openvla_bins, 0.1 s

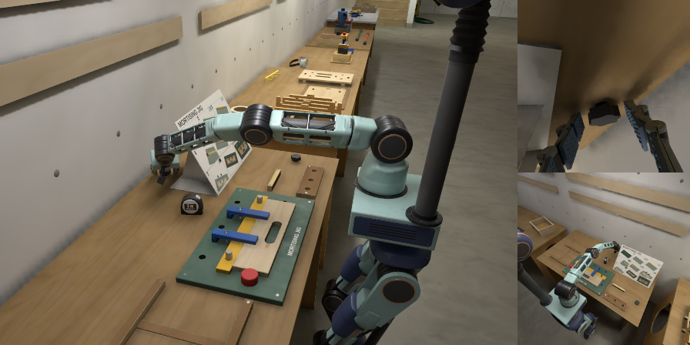R -363 -9 1600, -21 25 95, -96 11 -24, 60. Base. Camera 1615, 2 -88 -47

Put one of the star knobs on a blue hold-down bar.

128 128 128 128 128 128 111 128 128 128
